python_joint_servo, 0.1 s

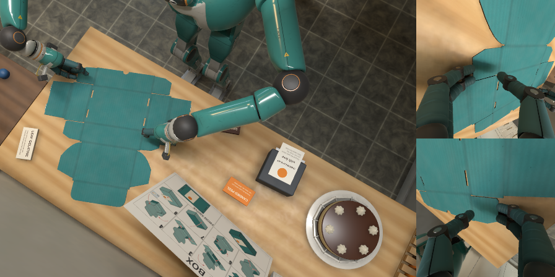R joints 81 55 -79 70 -58 75 -91, 511 -184 27, -21 45 -87, 37 -78 -50, 38, tips 0 -29 146, 12 26 146, -12 26 146. L joints 76 64 -76 91 -79 48 -28, 545 179 27, 22 -45 -86, 36 -78 50, 38, tips 0 29 146, 12 -26 146, -12 -26 146. Torso joints 479. Base. Camera 636 465 1105, -17 -13 -98, -57 82 -1
right.servo_j([1.410, 0.965, -1.373, 1.227, -1.011, 1.301, -1.595])
right.gripper.move(0.038)
right.move_thumb(0.000, -0.029, 0.146)
right.move_index(0.012, 0.026, 0.146)
right.move_middle(-0.012, 0.026, 0.146)
left.servo_j([1.329, 1.125, -1.327, 1.595, -1.383, 0.834, -0.491])
left.gripper.move(0.038)
left.move_thumb(0.000, 0.029, 0.146)
left.move_index(0.012, -0.026, 0.146)
left.move_middle(-0.012, -0.026, 0.146)
torso.move(0.479)
base.move(0.000, 0.000, 0.000)

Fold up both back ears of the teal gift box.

right.servo_j([1.383, 1.053, -1.378, 1.415, -1.028, 1.197, -1.450])
right.gripper.move(0.044)
right.move_thumb(0.000, -0.029, 0.145)
right.move_index(0.012, 0.032, 0.148)
right.move_middle(-0.012, 0.032, 0.148)
left.servo_j([1.314, 1.098, -1.297, 1.529, -1.315, 0.872, -0.644])
left.gripper.move(0.045)
left.move_thumb(0.000, 0.030, 0.146)
left.move_index(0.012, -0.032, 0.148)
left.move_middle(-0.012, -0.032, 0.148)
torso.move(0.478)
